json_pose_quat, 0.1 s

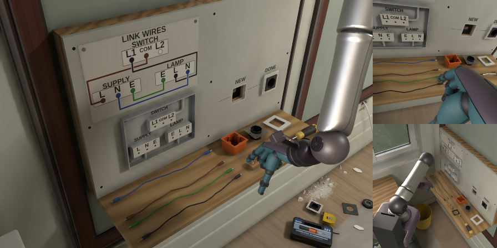R 556 8 173, 44 10 -89, 25 -97 2, 72, tips 15 -12 123, 16 105 124, 6 44 75, -10 40 66, -21 39 60. Base. Camera 647 694 802, 11 -81 -57, -99 -14 0
{"arm": {"position": [0.556, 0.008, 0.173], "rotation": [0.021, -0.965, -0.123, -0.232], "gripper": 0.072, "thumb": [0.015, -0.012, 0.123], "index": [0.016, 0.105, 0.124], "middle": [0.006, 0.044, 0.075], "ring": [-0.010, 0.040, 0.066], "little": [-0.021, 0.039, 0.060]}, "base": [0.000, 0.000, 0.000]}

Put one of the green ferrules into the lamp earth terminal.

{"arm": {"position": [0.554, 0.014, 0.171], "rotation": [0.031, -0.964, -0.130, -0.231], "index": [0.016, 0.106, 0.124]}}
